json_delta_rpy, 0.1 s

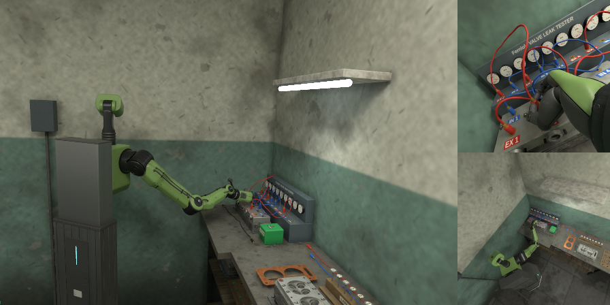R 667 -567 917, 87 6 -49, 7 -100 0, 1, tips 19 35 106, 18 57 109, 6 45 62, -10 44 55. Base. Camera -1133 -1007 1513, 94 31 -16, 32 -95 5

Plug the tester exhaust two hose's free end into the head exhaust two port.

{"arm": {"grip": 0.00}}
